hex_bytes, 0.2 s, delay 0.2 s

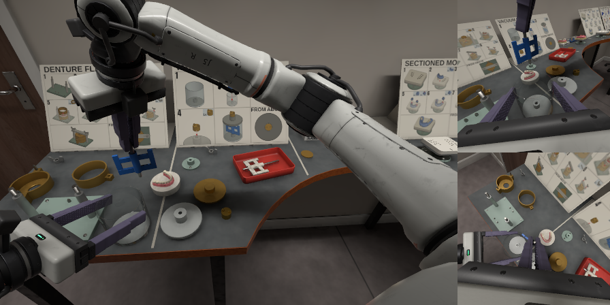R -208 251 368, -29 92 27, 68 0 73, 7. L -239 389 306, 42 38 83, 89 0 -45, 95. Base. Head -30 37. Camera 465, 0 60 80, 100 0 0

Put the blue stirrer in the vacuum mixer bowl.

78170C8768267F47C7FFA80080080080080080055D800800800800800
